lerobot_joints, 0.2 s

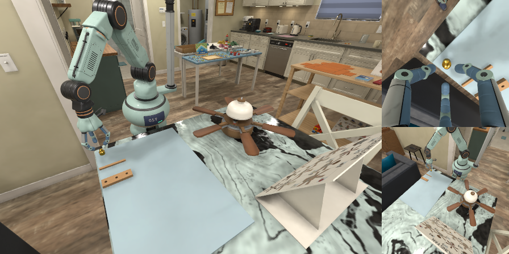R joints 48 27 106 8 42 -67, 308 -360 73, 1 -1 -100, 97 22 0, 44, tips 0 -30 147, 26 15 147, -26 15 147. Torso joints 282. Base. Camera 1037 -311 574, -70 43 -57, 53 85 0
{"j1.pos": 48.3, "j2.pos": 26.6, "j3.pos": 106.5, "j4.pos": 8.4, "j5.pos": 41.7, "j6.pos": -67.3, "grip.pos": 31, "thumb_x.pos": 0.0, "thumb_y.pos": -30.2, "thumb_z.pos": 146.6, "index_x.pos": 25.9, "index_y.pos": 15.2, "index_z.pos": 146.8, "middle_x.pos": -26.1, "middle_y.pos": 15.2, "middle_z.pos": 146.6, "t1.pos": 281.5, "forward.pos": 0.0, "left.pos": 0.0, "turn_left.pos": 0.0}

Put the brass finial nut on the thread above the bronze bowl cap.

{"j1.pos": 47.7, "j2.pos": 28.4, "j3.pos": 107.4, "j4.pos": 8.8, "j5.pos": 38.9, "j6.pos": -67.3, "grip.pos": 20, "thumb_x.pos": 0.0, "thumb_y.pos": -22.2, "thumb_z.pos": 144.6, "index_x.pos": 15.9, "index_y.pos": 9.2, "index_z.pos": 143.8, "middle_x.pos": -16.0, "middle_y.pos": 9.2, "middle_z.pos": 143.6, "t1.pos": 281.5, "forward.pos": 0.0, "left.pos": -0.2, "turn_left.pos": 0.0}
